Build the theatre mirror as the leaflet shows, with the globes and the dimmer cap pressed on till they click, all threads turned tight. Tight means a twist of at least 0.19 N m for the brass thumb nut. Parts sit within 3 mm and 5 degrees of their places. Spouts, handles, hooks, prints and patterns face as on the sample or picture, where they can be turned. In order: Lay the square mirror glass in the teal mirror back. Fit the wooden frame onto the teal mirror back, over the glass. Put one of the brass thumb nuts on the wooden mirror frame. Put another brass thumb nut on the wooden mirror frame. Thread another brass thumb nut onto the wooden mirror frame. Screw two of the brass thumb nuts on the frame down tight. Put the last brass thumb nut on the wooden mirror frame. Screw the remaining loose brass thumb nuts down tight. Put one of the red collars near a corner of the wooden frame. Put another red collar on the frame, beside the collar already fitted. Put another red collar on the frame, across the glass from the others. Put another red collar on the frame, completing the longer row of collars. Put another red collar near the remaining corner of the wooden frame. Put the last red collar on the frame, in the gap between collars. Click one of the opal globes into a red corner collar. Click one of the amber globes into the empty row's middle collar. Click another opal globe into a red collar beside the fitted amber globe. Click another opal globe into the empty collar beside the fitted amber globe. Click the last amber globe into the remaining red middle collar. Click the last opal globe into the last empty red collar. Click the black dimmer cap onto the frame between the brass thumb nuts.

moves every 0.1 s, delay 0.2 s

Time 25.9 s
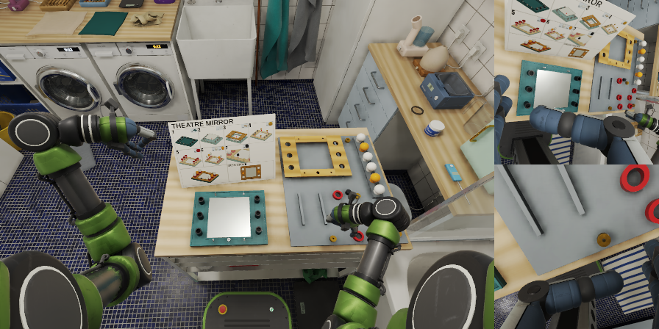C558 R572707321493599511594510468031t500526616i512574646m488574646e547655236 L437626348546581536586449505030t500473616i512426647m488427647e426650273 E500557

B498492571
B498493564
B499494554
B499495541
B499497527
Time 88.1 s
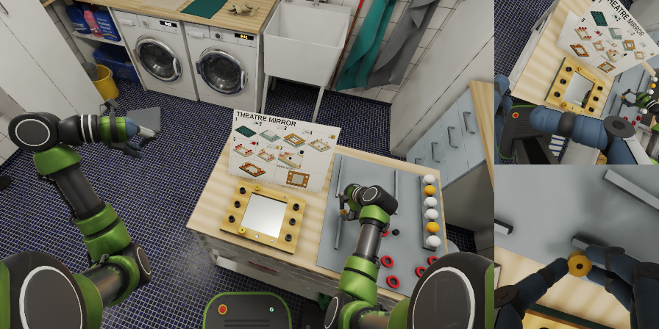C558 R585721341501600497525496403015t500484644i512517646m488516646e554655247 L437626348546581536586449505030t500473616i512426647m488427647e426650273 E500557

R432500524500491501500
R432499525500491500500t500506498i500494498m500495498
R432499525500491500500
R433499525501491501500
R435502523501492501500
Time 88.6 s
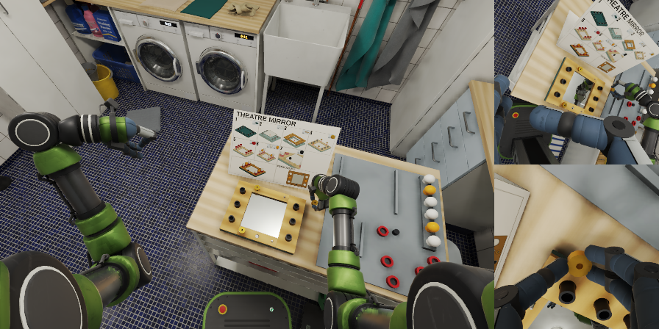C558 R558721351502600497537496407015t500484645i512516646m488516646e553655251 L437626348546581536586449505030t500473616i512426647m488427647e426650273 E500557

R440505521501492501500
R454511516
R470514510500496501500
R485512505
hold
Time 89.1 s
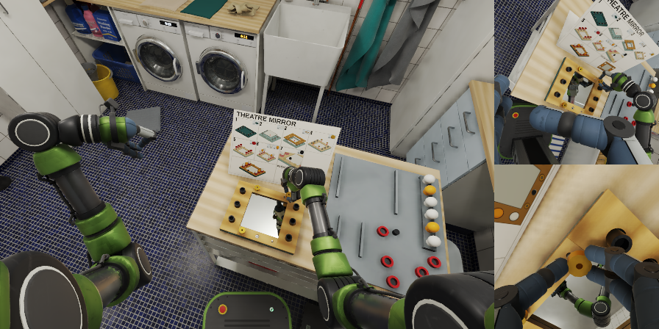C558 R537724359502600497545497411015t500484645i512516646m488516646e551654259 L437626348546581536586449505030t500473616i512426647m488427647e426650272 E500557

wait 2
R501500499
hold
R501500499501500500500
R501500499502500501500
R502500499503500501500
